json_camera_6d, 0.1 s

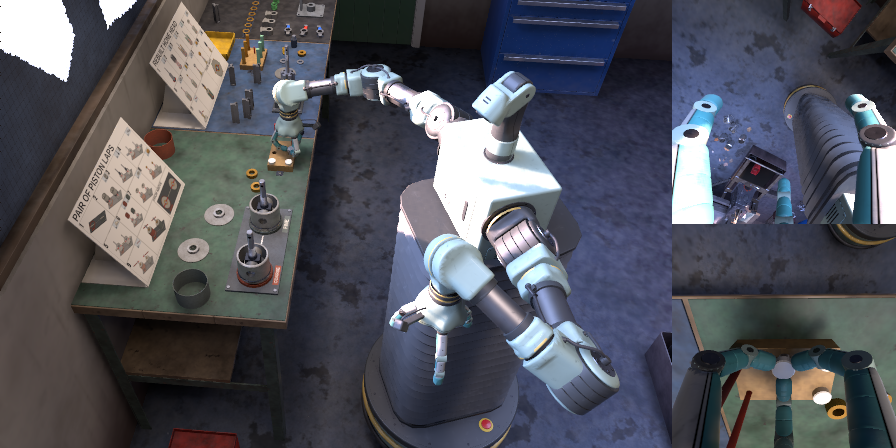R -153 -248 2070, -1 68 74, -57 60 -56, 20, tips 0 -18 131, 15 9 131, -16 9 131. L 187 222 1168, -2 68 73, -87 -38 33, 142, tips 0 82 147, 71 -41 147, -71 -41 147. Base. Camera 1390, 2 -68 -73
{"right": {"position": [-0.153, -0.248, 2.070], "rotation": [0.821, 0.427, -0.379, -0.570, 0.599, -0.562], "gripper": 0.020, "thumb": [0.000, -0.018, 0.131], "index": [0.015, 0.009, 0.131], "middle": [-0.016, 0.009, 0.131]}, "left": {"position": [0.187, 0.222, 1.168], "rotation": [-0.498, 0.630, -0.596, -0.867, -0.376, 0.327], "gripper": 0.142, "thumb": [0.000, 0.082, 0.147], "index": [0.071, -0.041, 0.147], "middle": [-0.071, -0.041, 0.147]}, "base": [0.000, 0.000, 0.000]}

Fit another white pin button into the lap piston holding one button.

{"right": {"position": [-0.153, -0.250, 2.067], "rotation": [0.821, 0.427, -0.379, -0.570, 0.599, -0.562], "gripper": 0.005, "thumb": [0.000, -0.015, 0.130], "index": [0.009, 0.005, 0.128], "middle": [-0.010, 0.006, 0.128]}, "left": {"position": [0.187, 0.222, 1.168], "rotation": [-0.498, 0.630, -0.596, -0.867, -0.376, 0.327], "gripper": 0.142, "thumb": [0.000, 0.082, 0.147], "index": [0.071, -0.041, 0.147], "middle": [-0.071, -0.041, 0.147]}, "base": [0.000, 0.000, 0.000]}
